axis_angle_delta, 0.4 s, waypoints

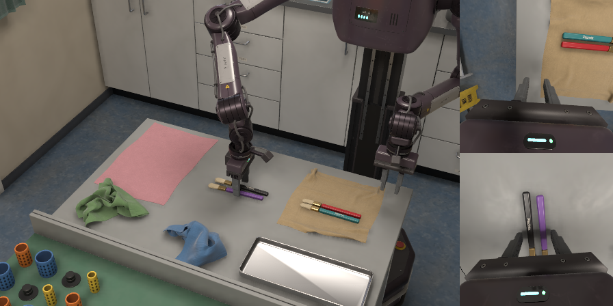R 467 -278 864, 0 0 -100, 100 3 0, 59. L 352 144 912, 11 0 -99, 0 -100 0, 30. Base. Camera 1717 273 2069, -71 -33 -62, -42 91 -1

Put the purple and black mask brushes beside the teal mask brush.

right position: 0.0 -0.1 -0.7; gripper: 5.2
left position: 0.0 0.0 0.0; rotation: -0.92 -0.40 0.01 0.1
base: 0.0 0.0 0.0
